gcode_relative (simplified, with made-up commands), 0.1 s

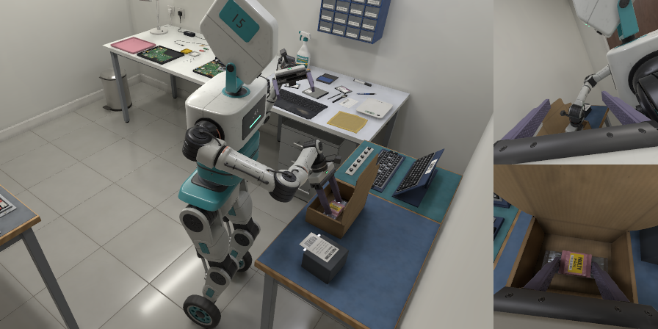R 482 60 862, 49 -11 -87, -20 -98 1, 81. L 220 235 1226, 46 -89 -7, -87 -43 -25, 128. Base. Camera 603 -1094 1900, -32 73 -61, 91 42 2

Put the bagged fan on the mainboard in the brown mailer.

T1 G91 G1 X0.0 Y0.0 Z0.0 A0.0 B0.0 C0.0 S89.2
